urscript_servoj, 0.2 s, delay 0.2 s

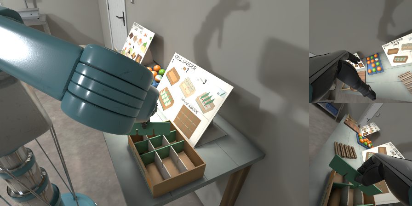R joints 10 87 -47 116 64 -15 3, 349 -359 146, 6 4 -100, 83 55 7, 0, tips 15 39 124, 21 52 126, 4 53 125. L joints 109 2 -59 79 62 -113 65, 473 -14 593, 0 0 -100, -100 0 0, 96, tips 15 12 123, 21 -106 124, 4 -106 125. Torso joints 450. Base. Camera -80 -711 623, 67 48 -56, 58 -81 0
servoj([0.1659, 1.5268, -0.8264, 2.0241, 1.1234, -0.2581, 0.0600]) # right
rq_move(255) # right
set_thumb([0.015, 0.039, 0.124]) # right
set_index([0.021, 0.052, 0.126]) # right
set_middle([0.004, 0.053, 0.125]) # right
servoj([1.9029, 0.0398, -1.0343, 1.3753, 1.0844, -1.9717, 1.1374]) # left
rq_move(0) # left
set_thumb([0.015, 0.012, 0.123]) # left
set_index([0.021, -0.106, 0.124]) # left
set_middle([0.004, -0.106, 0.125]) # left
set_torso([0.450])
set_base([0.000, 0.000, 0.0000])

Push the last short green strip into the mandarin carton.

servoj([0.1776, 1.5667, -0.8444, 1.8747, 2.1121, -0.3066, -1.0312]) # right
set_thumb([0.016, 0.048, 0.121]) # right
set_index([0.021, 0.046, 0.124]) # right
set_middle([0.004, 0.051, 0.124]) # right
set_base([0.000, 0.000, -0.0001])
